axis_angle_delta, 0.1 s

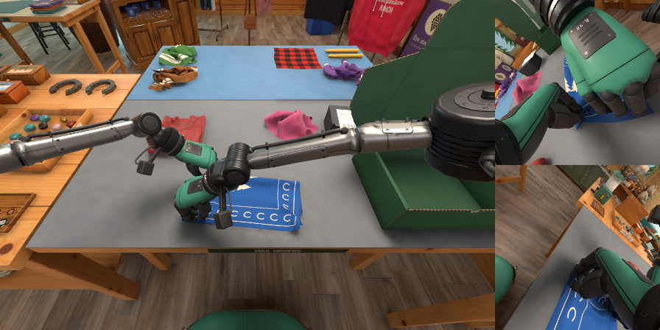R 371 126 16, 0 3 -100, 3 100 3, 3, tips 14 36 124, 21 54 125, 4 54 125, -12 53 122, -28 57 109. L 481 114 17, 0 -3 -100, -3 100 -3, 0, tips 14 -39 126, 21 -50 126, 3 -49 126, -13 -47 122, -28 -49 109. Base. Head 0 43. Camera 132 0 499, 65 0 -76, 0 -100 0

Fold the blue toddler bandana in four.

right position: 0.0 -0.3 -0.3; rotation: 0.76 0.62 0.17 0.1; gripper: 0.0; thumb: 0.1 0.5 0.0; index: 0.0 -0.5 0.0; middle: 0.0 -0.5 0.0; ring: 0.0 -0.6 0.0; little: 0.0 -0.5 0.0
left position: 0.0 0.0 -0.3; rotation: 0.06 0.99 -0.15 0.1; thumb: 0.3 -2.7 -1.0; index: -0.1 1.1 -0.5; middle: 0.2 0.7 -0.4; ring: 0.0 0.0 0.0; little: 0.0 0.0 0.0
base: 0.0 0.0 0.0
